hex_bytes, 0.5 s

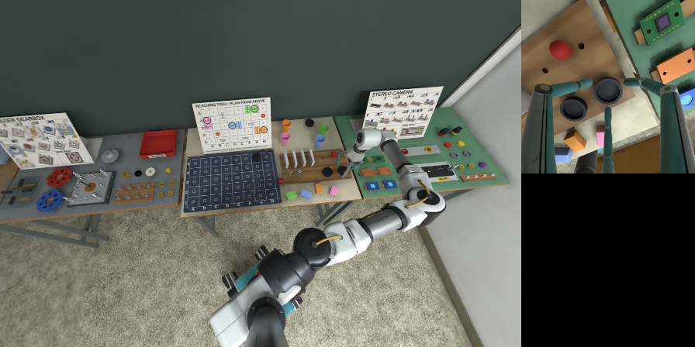R 466 996 546, 0 100 0, 59 0 -81, 71, tips 0 -42 199, 36 21 199, -36 21 200. Base. Head -36 62. Camera 1030, 0 89 46, 100 1 0

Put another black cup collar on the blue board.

7FC7FC81D7F77FA7FF9C180081C8007E87F380081A7E5800800800800800800
